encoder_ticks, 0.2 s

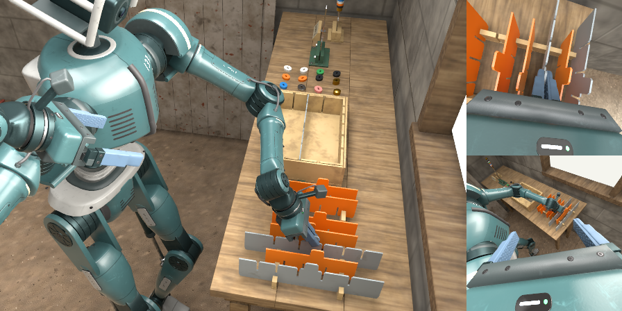R joints 57 78 8 123 -45 90 -2, 273 -244 541, 36 73 -58, 90 -43 1, 110. L joints 60 17 -80 86 -151 84 84, 558 62 85, 53 14 -84, 26 -97 0, 3. Torso joints 451. Base. Camera 694 -680 1031, -32 67 -67, 90 44 0
2698,2936,2136,3449,1536,3077,2031,110,2732,2243,1136,3027,325,3004,3004,3,451,0,0,2048

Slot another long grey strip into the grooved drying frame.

2698,2936,2136,3449,1536,3077,2031,110,2731,2243,1136,3026,325,3003,3004,0,451,0,0,2048
